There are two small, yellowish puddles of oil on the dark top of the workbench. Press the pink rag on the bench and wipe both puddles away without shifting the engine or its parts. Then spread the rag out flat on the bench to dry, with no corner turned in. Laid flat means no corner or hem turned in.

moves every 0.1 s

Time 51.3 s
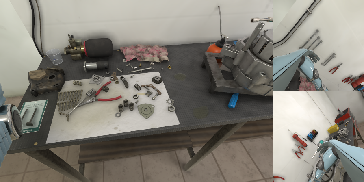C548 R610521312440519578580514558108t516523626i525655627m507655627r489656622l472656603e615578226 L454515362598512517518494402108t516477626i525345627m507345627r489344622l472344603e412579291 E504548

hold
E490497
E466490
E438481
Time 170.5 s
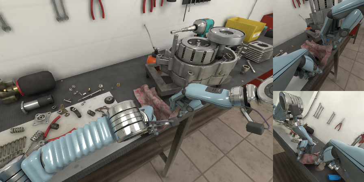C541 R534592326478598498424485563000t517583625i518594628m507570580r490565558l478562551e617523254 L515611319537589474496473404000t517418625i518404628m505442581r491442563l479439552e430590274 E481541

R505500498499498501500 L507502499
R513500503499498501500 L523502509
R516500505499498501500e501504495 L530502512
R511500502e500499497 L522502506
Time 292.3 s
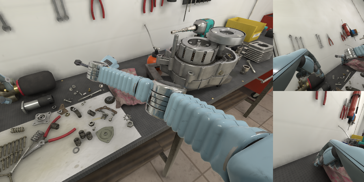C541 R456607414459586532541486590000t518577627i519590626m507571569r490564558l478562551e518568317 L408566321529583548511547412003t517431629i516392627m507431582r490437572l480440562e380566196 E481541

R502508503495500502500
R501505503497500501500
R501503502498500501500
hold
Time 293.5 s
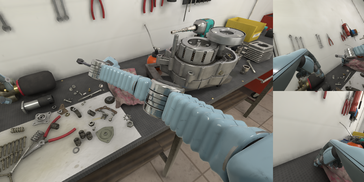C541 R456609415457586528541491591000t518576627i517600627m507570574r491563565l479561558e517567317 L408566321529583548511547412003t517431629i516392627m507431582r490437572l480440562e380566196 E481541

Rt498494500i498510500l500500502
Rt499497500i500502500m500501503r500500503l501500502
Rt498495501
Rt499498501m500500502l501500502
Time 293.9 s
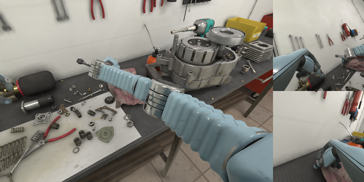C541 R456609415457586528541491591005t516568628i516610627m507570579r491563571l479561560e517567317 L408566321529583548511547412003t517431629i516392627m507431582r490437572l480440562e380566196 E481541

Ri500499500l501500502
hold
Rt501504499
hold
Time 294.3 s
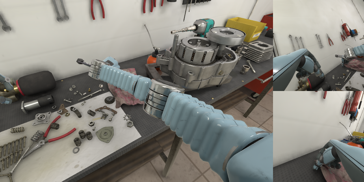C541 R456609415457586528541491591008t516566629i516610627m506571580r491563572l479561562e517567317 L408566321529583548511547412003t517431629i516392627m507431582r490437572l480440562e380566196 E481541

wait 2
Rt499502499
Rm501498501
R500500499499500500500
R500500498498499501500
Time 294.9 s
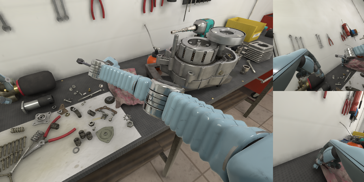C541 R456609414457586527541492591006t517567628i516609627m507571580r491563572l479561562e517567317 L408566321529583548511547412003t517431629i516392627m507431582r490437572l480440562e380566196 E481541

R499500497497499502500
R498501495494498502500
R496501492493498503500
R495500490494498503500
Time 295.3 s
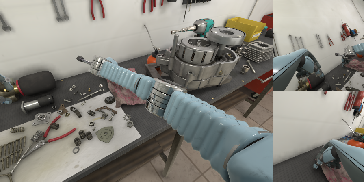C541 R455610411453586518539501592006t518567628i516609627m507571580r491563572l479561562e518567317 L408566321529583548511547412003t517431629i516392627m507431582r490437572l480440562e380566196 E481541

R494499489496499502500
R496495489
R498490491499500500500
R503483494499501500500
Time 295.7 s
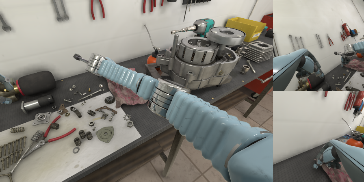C541 R453606407452586516539504592006t518567628i516609627m507571580r491563572l479561562e520568318 L408566321529583548511547412003t517431629i516392627m507431582r490437572l480440562e380566196 E481541

R508479497500502500500e510492506
R515479501500502500500
R523482507499503500500
R531489512498503501500
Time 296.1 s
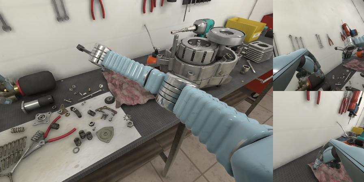C541 R461598409453586517543505590006t518567628i516609627m507571580r491563572l479561562e526565320 L408566321529583548511547412003t517431629i516392627m507431582r490437572l480440562e380566196 E481541

R537494515497503502500
R540497516496503502500
R541497517496503502500
R541498517496503502500e522493504
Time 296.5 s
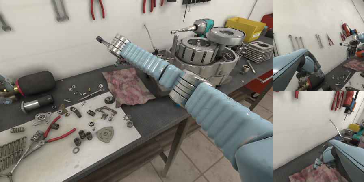C541 R479597416451586514546512588006t518567628i516609627m507571580r491563572l479561562e536564322 L408566321529583548511547412003t517431629i516392627m507431582r490437572l480440562e380566196 E481541

R540498516497503501500
R536498515497503501500
R529499512497502501500
R520498508499501501500
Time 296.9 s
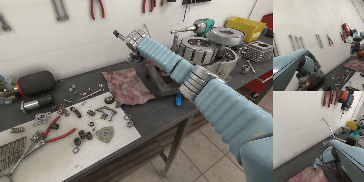C541 R492596421450585512549517586006t518567628i516609627m507571580r491563572l479561562e543561323 L408566321529583548511547412003t517431629i516392627m507431582r490437572l480440562e380566196 E481541

R512499504500501501500
R505500501
R501500500
hold
hold
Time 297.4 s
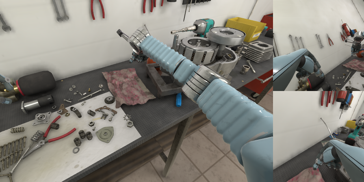C541 R495596422449585512549517585006t518567628i516609627m507571580r491563572l479561562e545561323 L408566321529583548511547412003t517431629i516392627m507431582r490437572l480440562e380566196 E481541

R499498497500499498500t499499498i500502500
R497496494500497496500
R496493489500494493500i500502500
R495490484501492490500t499501500m500498501
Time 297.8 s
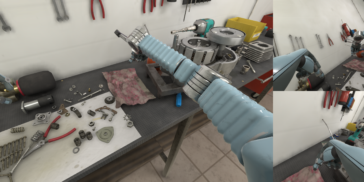C541 R494594420454588510546514588008t518566626i516611627m507570581r491563572l479561562e546561323 L408566321529583548511547412003t517431629i516392627m507431582r490437572l480440562e380566196 E481541

R494489481501491489500
R492488480501489488500
R492487479501489487500
R493488478501489486500
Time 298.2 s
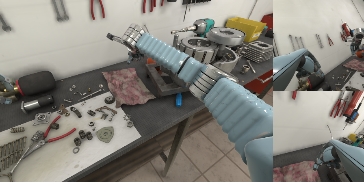C541 R492590411470595507534504594008t517566627i516611627m507569581r491563572l479561562e550560323 L408566321529583548511547412003t517431629i516392627m507431582r490437572l480440562e380566196 E481541

R495490477501489486500e510491501
R498493475501490486500
R502497473502491486500
R505500472503491486500
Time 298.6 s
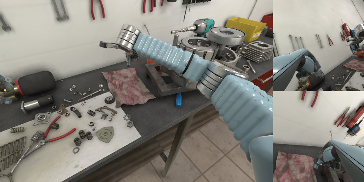C541 R492587400490599507519495598008t517566627i516611627m507569581r491563572l479561562e555557323 L409566321529583548511547412003t517431629i516392627m507431582r490437572l480440562e380566196 E481541

R507501472504491486500
R508502471504491486500
R508504470503491486500
R508504471503492486500m499500500
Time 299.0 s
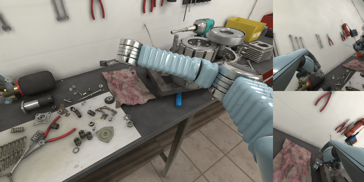C541 R496588387510599513504486599008t517566627i516611627m507569581r491563572l479561562e563558321 L408566321529583548511547412003t517431629i516392627m507431582r490437572l480440562e380566196 E481541

R508503471504492485500e513496497
R508504470504491485500e512495497
R509504470504492486500e511496497
R510506471504492486500e510497497
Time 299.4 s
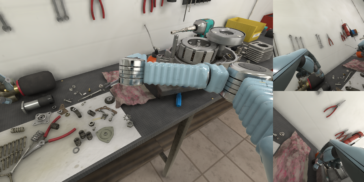C541 R500589374529593523487480597008t517566627i516612627m506570581r491563572l479561562e568557319 L408566321529583548511547412003t517431629i516392627m507431582r490437572l480440562e380566196 E481541

R512510471504492487500
R515514472504492488500m501499500
R518518473505493490500
R520522476505494491500
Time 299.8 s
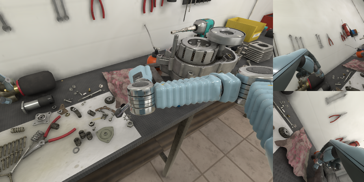C541 R507594362541584534472476593008t517566627i516612627m506569581r491563572l479561562e575558316 L408566321529583548511547412003t517431629i516392627m507431582r490437572l480440562e380566196 E481541

R518524482504495493500
R514523488503496496500e512506491
R509520495501498498500
R504516500
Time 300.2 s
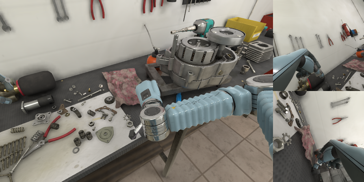C541 R514604357545579541464474590008t517566627i516612627m507569581r491563572l479561562e581561312 L408566321529583548511547412003t517431629i516392627m507431582r490437572l480440562e380566196 E481541

R502512501
R501507501
R500503500500500500500
hold
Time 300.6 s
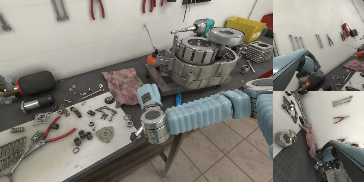C541 R514608357545579541464474590008t517566627i516612627m507569581r491563572l479561562e581563311 L408566321529583548511547412003t517431629i516392627m507431582r490437572l480440562e380566196 E481541

R500500500
hold
hold
R500500501
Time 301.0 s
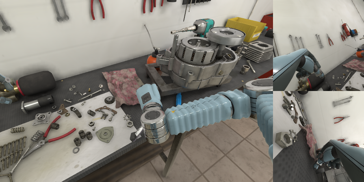C541 R514608357545579541464474590008t517566627i516612627m507569581r491563572l479561562e581563311 L408566321529583548511547412003t517431629i516392627m507431582r490437572l480440562e380566196 E481541

R499501502t500500499
R499502504501500499500m499500500
R498502506
R497502508
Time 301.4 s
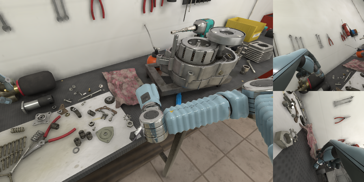C541 R513609359546578541464474590007t518567626i516612627m506570581r491563572l479561562e580564312 L408566321529583548511547412003t517431629i516392627m507431582r490437572l480440562e380566196 E481541

R497502509500500499500
R497501509t499499500
R497500507m501499500
R498500505
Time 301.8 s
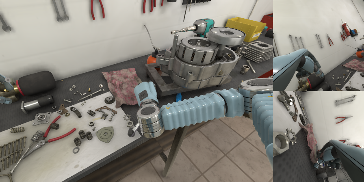C541 R512609363547578541464474590007t517567626i516612627m506569581r491563572l479561562e578564312 L408566321529583548511547412003t517431629i516392627m507431582r490437572l480440562e380566196 E481541

R499500503
Rt499500500
hold
hold
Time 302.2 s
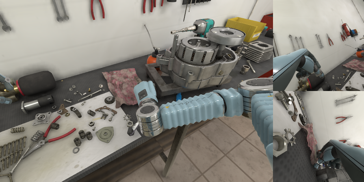C541 R512609364547578541464474590008t517566626i516612627m507569581r491563572l479561562e578564313 L408566321529583548511547412003t517431629i516392627m507431582r490437572l480440562e380566196 E481541

Rt499504502i500495500
Rt499505500
Rt499507499i500495500
Ri500495500
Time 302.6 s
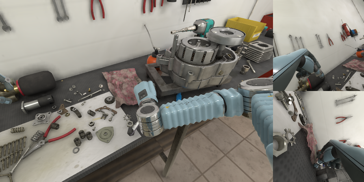C541 R512609364547578541464474590001t517571627i516608627m507568581r491563572l479561562e578564313 L408566321529583548511547412003t517431629i516392627m507431582r490437572l480440562e380566196 E481541

Ri500495500
Ri500495500
Ri500495500
Ri501495500
Rt499498502i501495500
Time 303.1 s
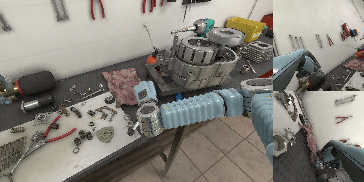C541 R512609364547578541464474590000t517573627i517603628m507568581r491563572l479561562e578564313 L408566321529583548511547412003t517431629i516392627m507431582r490437572l480440562e380566196 E481541

Rt499497502i501495500
Ri500495500
Rt498496500i500495500
Ri500495500
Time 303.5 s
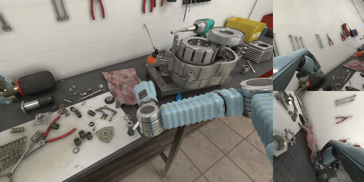C541 R512609364547578541464474590000t518572628i517599628m506567582r491563572l479561562e578564313 L408566321529583548511547412003t517431629i516392627m507431582r490437572l480440562e380566196 E481541

Ri500495500
Ri500494499
hold
Ri501494499
Ri501495500
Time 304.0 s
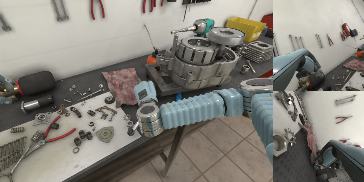C541 R512609364547578541464474590000t517570628i518595627m507567581r491563572l479561562e578564313 L408566321529583548511547412003t517431629i516392627m507431582r490437572l480440562e380566196 E481541

Ri501495500
Rt499502500i499500500
Rt499511497i500495498m500501499r500500498l501500499
Rt500517495i502488496m500500497r500500496l501500497
Rt500522492i504481492m500499496
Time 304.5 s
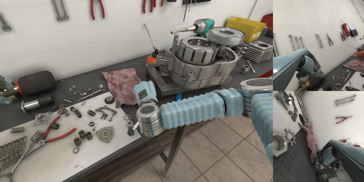C541 R512609364547578541464474590000t518577626i519590626m507570580r491563570l480561561e578564313 L408566321529583548511547412003t517431629i516392627m507431582r490437572l480440562e380566196 E481541

Rt500518493i503482493m500499496r499500496l501500497
Rt500517493i503483493m501499496r499500496l501500497
Rm501499496l501500497
Rm501499496r500500496l500500497
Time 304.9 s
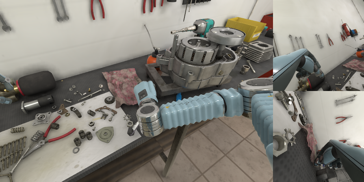C541 R512609364547578541464474590000t518579626i519589626m507571579r491562566l479561557e578564313 L408566321529583548511547412003t517431629i516392627m507431582r490437572l480440562e380566196 E481541

Rr500500496l500500497
Rm500499496l500500497
Rr500500496l500500497
Rm500499496l500501497
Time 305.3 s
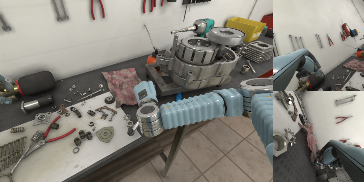C541 R512609364547578541464474590000t517579626i519589626m506572578r491562562l479562553e578564313 L408566321529583548511547412003t517431629i516392627m507431582r490437572l480440562e380566196 E481541

Rr499501497
Rm501499496
R500499499r499502498l501500499
R501499498500501499500
R503499496499501498500m500499496r500502499
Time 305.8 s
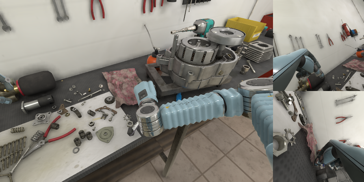C541 R512609364548578541464474590000t517579626i519589626m507572577r490563558l478562551e578564313 L408566321529583548511547412003t517431629i516392627m507431582r490437572l480440562e380566196 E481541

R504499494498500496500r500502499
R505499493497501495500e499494503
R506499491497501495500m501499496
R506499491497501495500
